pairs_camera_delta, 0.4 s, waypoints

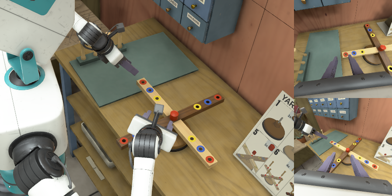R 37 68 1241, 15 -20 97, 90 44 -5, 62. L -60 -115 1502, 48 36 80, 52 62 -59, 44. Base. Camera 2002, 7 -68 -73

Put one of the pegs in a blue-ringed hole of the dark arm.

R: position x=-70 y=+13 z=+52 rotation rx=-18.3 ry=+8.1 rz=+16.2 | L: position x=-105 y=-81 z=+66 rotation rx=-1.1 ry=-14.9 rz=-9.8 | base forward=+0 left=+0 turn_left=+0.0
